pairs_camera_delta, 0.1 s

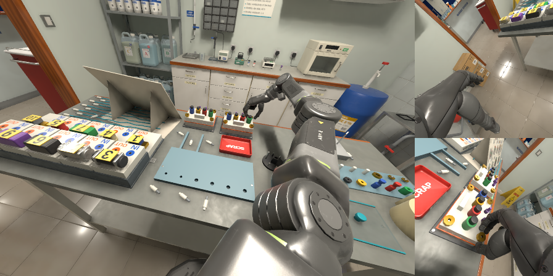R 246 -122 775, -7 75 66, -96 -24 17, 27, tips 15 26 124, 24 68 125, 6 67 125, -10 40 67, -22 39 59. L -523 298 -174, -7 75 66, 74 48 -47, 96, tips 15 12 123, 21 -106 124, 4 -106 125, -13 -107 122, -28 -104 102. Base. Head -48 38. Camera 477, 7 -75 -66

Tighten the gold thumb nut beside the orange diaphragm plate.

R: position x=+0 y=+2 z=+0 rotation rx=+0.1 ry=+0.1 rz=+0.3 grip=-7 thumb thumb_x=+0 thumb_y=+3 thumb_z=+0 index index_x=+0 index_y=-3 index_z=+0 middle middle_x=+0 middle_y=-3 middle_z=+0 ring ring_x=+0 ring_y=+0 ring_z=+0 little little_x=+0 little_y=+0 little_z=+0 | L: position x=+0 y=+0 z=+0 rotation rx=+0.0 ry=+0.1 rz=-0.1 | base forward=+0 left=+0 turn_left=+0.0
